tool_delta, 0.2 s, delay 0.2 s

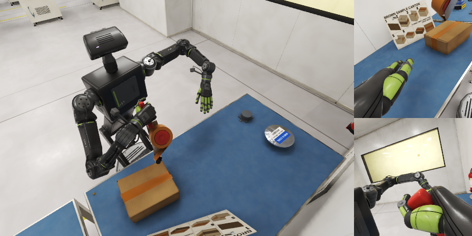R -176 630 641, -19 48 86, 85 -35 38, 0, tips 51 67 94, 19 34 75, 5 32 75, -8 28 74, -19 27 73. L 105 813 851, -34 94 -4, -17 -2 99, 29, tips 55 -104 74, 27 -143 96, 5 -153 102, -18 -145 98, -40 -123 85. Base. Camera 1851, -2 75 66, 100 3 0

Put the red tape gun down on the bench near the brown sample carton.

R463528592509474491500t497509493i500500498m500500497r500500497l501500497 L449545459496510495499t500500500i500500500m500501501r500499500l500500500 B500500500
